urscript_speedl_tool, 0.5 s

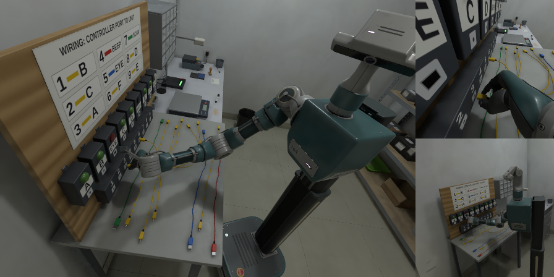R -232 697 575, -57 82 6, 12 0 99, 1, tips 14 36 124, 16 59 125, 6 45 63, -10 43 56, -22 42 51. Base. Camera 1562, 10 65 76, 99 -15 0

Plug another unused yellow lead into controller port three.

speedl(in_tool([0.003, -0.001, 0.004, 0.00, 0.00, 0.00]), a=5)
rq_move(255)
set_thumb([0.003, 0.001, 0.000])
set_index([0.000, 0.000, 0.000])
set_middle([0.000, 0.000, 0.000])
set_ring([0.000, 0.000, 0.000])
set_little([0.000, 0.000, 0.000])
set_base([0.000, 0.000, 0.000])
